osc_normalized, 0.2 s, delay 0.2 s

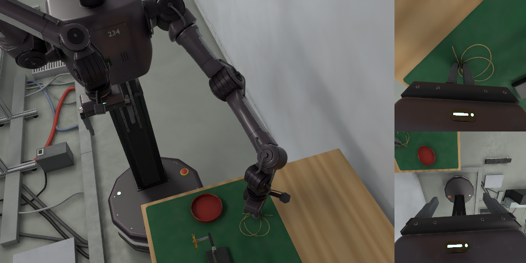R 373 -50 1198, 0 0 -100, 0 -100 0, 110. L 594 313 817, 0 0 -100, 67 -74 0, 12. Camera 1198 20 1985, -66 14 -74, 31 94 -10

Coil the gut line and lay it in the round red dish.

[0.000, 0.000, 0.000, 0.000, 0.000, 0.000, -1.00, 0.005, -0.007, 0.002, 0.000, 0.000, 0.000, 0.78]
